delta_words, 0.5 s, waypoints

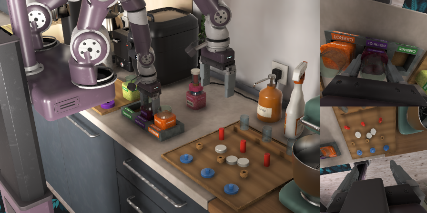R 142 595 1273, 0 100 0, 59 0 -81, 94. L -75 847 1635, 3 100 2, -59 0 81, 65. Base. Camera 914, -2 46 89, 100 5 0

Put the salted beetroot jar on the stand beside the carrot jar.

R right 0 L down 1 near 1 tipaway 0 open 11 B500500500
